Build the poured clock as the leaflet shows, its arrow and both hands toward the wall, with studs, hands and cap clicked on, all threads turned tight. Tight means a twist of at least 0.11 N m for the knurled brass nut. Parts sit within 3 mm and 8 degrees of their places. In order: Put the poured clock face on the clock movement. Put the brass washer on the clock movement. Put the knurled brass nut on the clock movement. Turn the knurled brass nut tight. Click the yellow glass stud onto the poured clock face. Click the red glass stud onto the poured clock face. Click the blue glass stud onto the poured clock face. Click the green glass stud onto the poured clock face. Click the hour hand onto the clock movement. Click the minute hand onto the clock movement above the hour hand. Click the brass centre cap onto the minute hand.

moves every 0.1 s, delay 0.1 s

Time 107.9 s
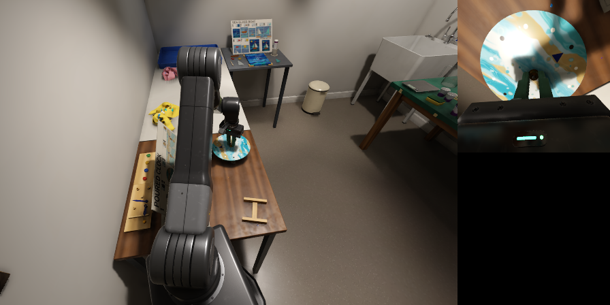C547 R505677433500600500419500559016e484552372

R499500499500554500500
R499500499500553499500
R499500499500553499500
R499500499501553500500
R499500499501553500500
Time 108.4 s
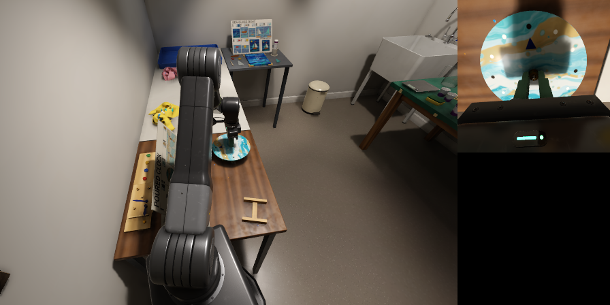C547 R505677433500600500505500600016e484552372

R499500499500553500500
R499500499500553500500
R500500499501553500500
R500500499501553500500
R500500499500550500500
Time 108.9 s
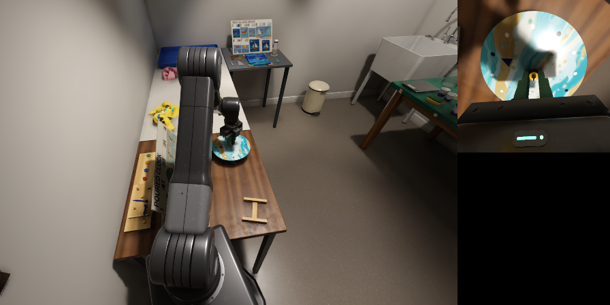C547 R505677433500600500586500552016e484552372

R499500499500531500500
R499500499500511499500
R499500499500502500500
hold
hold
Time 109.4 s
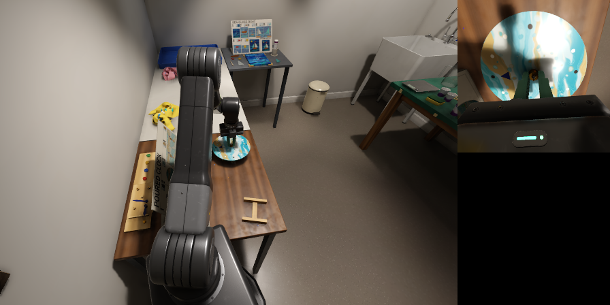C547 R505677433500600500599500516016e484552372

R500500499500499500510
hold
hold
hold
hold
hold
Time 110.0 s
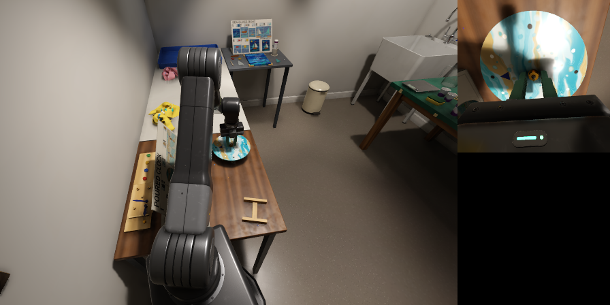C547 R505678433500600499599500516026e484552372

R499499499501496500500
R499499499501478500500
R499498499500459500500
R500498499500449500500
R500499499500447500500
